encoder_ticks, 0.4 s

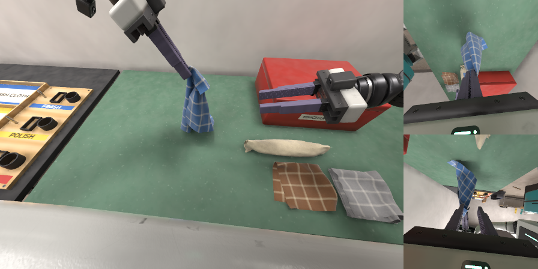R joints 88 73 -93 110 158 -48 -80, 436 -124 1025, 10 95 -31, -99 10 0, 42. L joints 107 43 -84 96 118 -79 -25, 474 83 1070, 7 -50 -86, 99 15 -1, 3. Torso joints 310. Base. Head 6 54. Camera 142 7 1269, 58 6 -81, 10 -99 0
3048,2878,988,3298,3843,1503,1137,42,3264,2538,1093,3142,3389,1152,1766,3,310,0,0,2048,2114,2667

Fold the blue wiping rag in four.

3045,2878,991,3308,3845,1520,1136,42,3252,2565,1102,3169,3387,1182,1773,5,310,0,0,2048,2114,2667
